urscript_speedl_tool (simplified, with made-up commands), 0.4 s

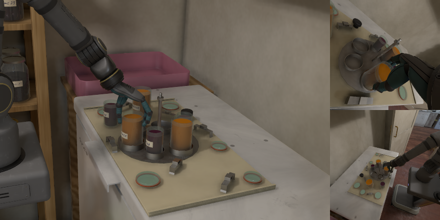R -65 474 1044, 0 100 0, 100 0 -5, 53, tips 13 7 105, 17 72 105, 3 72 105. Base. Camera 562, 2 39 92, 100 -5 0

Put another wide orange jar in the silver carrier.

speedl(in_tool([-0.001, 0.000, -0.005, 0.00, 0.00, 0.00]), a=5)
rq_move(71)
set_thumb([-0.006, -0.085, 0.015])
set_index([0.002, 0.058, 0.007])
set_middle([-0.002, 0.035, 0.004])
set_base([0.000, 0.000, 0.000])
